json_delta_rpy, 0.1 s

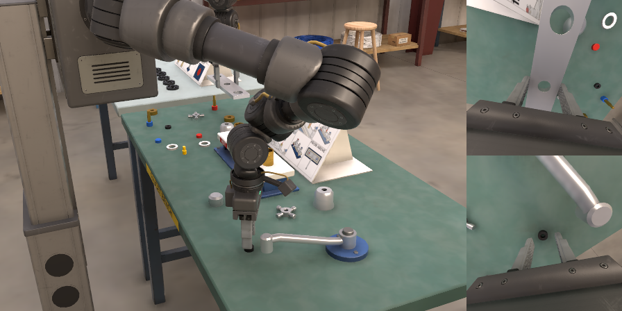R 271 -302 897, 0 0 -100, -50 -87 0, 42. L 497 440 1001, 1 0 -100, -100 -1 -1, 55. Base. Camera -68 -1150 1505, 31 85 -42, 94 -35 -2

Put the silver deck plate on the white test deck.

{"left": {"position": {"x": -7.1, "y": -22.1, "z": 5.7}, "grip": 0.41}}
